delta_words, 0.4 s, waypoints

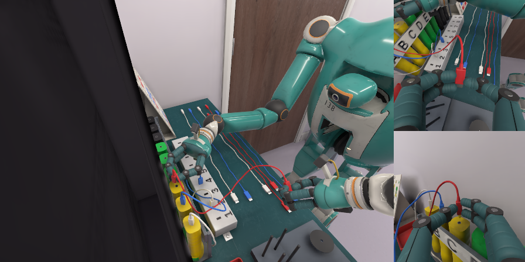R -71 421 323, -47 0 -88, -88 0 47, 4, tips 0 -11 144, 12 10 146, -12 10 146. L 214 459 294, -51 69 51, 79 16 59, 10, tips 0 15 129, 12 -13 131, -12 -11 130. Base. Camera 633, -3 65 76, 100 4 0

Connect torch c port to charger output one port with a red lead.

R right 3 down 8 away 2 tipright 1 close 4t500528483i500478489m500478489 L right 0 close 10t500491495i500509495m500505498 B500500500
